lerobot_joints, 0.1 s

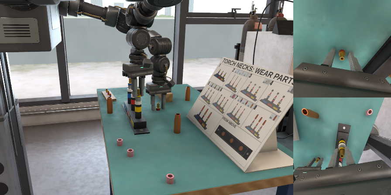R joints 92 13 -111 115 -71 -6 78, 420 -97 138, 0 0 -100, -92 -39 0, 19. L joints 77 1 -113 64 -64 -2 76, 549 60 15, 0 0 -100, -98 -19 0, 42. Torso joints 833. Base. Camera 240 -972 414, 23 92 -31, 97 -24 1
{"right_j1.pos": 92.5, "right_j2.pos": 12.6, "right_j3.pos": -110.7, "right_j4.pos": 114.6, "right_j5.pos": -70.6, "right_j6.pos": -6.1, "right_j7.pos": 77.7, "right_grip.pos": 17, "left_j1.pos": 77.3, "left_j2.pos": 1.0, "left_j3.pos": -112.8, "left_j4.pos": 63.6, "left_j5.pos": -63.8, "left_j6.pos": -1.6, "left_j7.pos": 75.6, "left_grip.pos": 38, "t1.pos": 833.0, "forward.pos": 0.0, "left.pos": 0.0, "turn_left.pos": 0.0}

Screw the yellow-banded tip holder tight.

{"right_j1.pos": 93.6, "right_j2.pos": 12.1, "right_j3.pos": -112.1, "right_j4.pos": 114.8, "right_j5.pos": -69.5, "right_j6.pos": -6.0, "right_j7.pos": 107.3, "right_grip.pos": 11, "left_j1.pos": 77.3, "left_j2.pos": 1.1, "left_j3.pos": -112.3, "left_j4.pos": 63.7, "left_j5.pos": -64.3, "left_j6.pos": -1.8, "left_j7.pos": 75.5, "left_grip.pos": 38, "t1.pos": 831.0, "forward.pos": 0.0, "left.pos": 0.0, "turn_left.pos": 0.0}
